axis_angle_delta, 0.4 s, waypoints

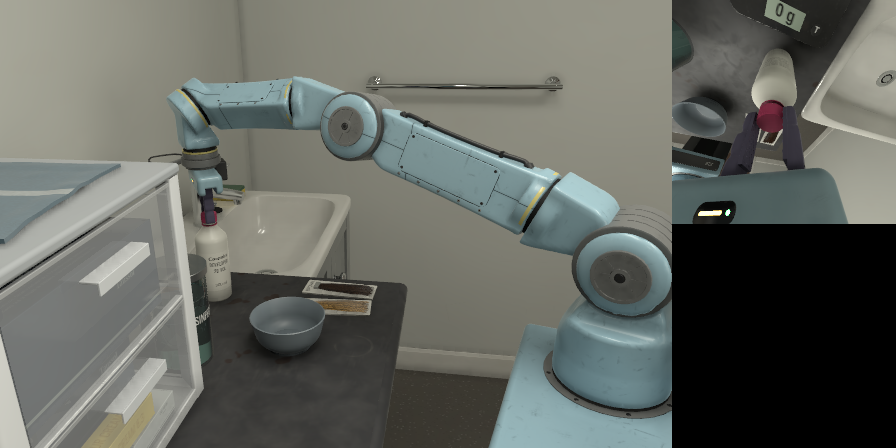R 765 -86 171, 0 0 -100, 73 -69 -1, 27. Base. Camera 106 754 541, 40 -85 -36, -91 -42 -2

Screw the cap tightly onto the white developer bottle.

position: -0.6 -0.6 -1.7; rotation: -0.03 0.01 -1.00 35.0; gripper: 0.0
base: 0.0 0.0 0.0
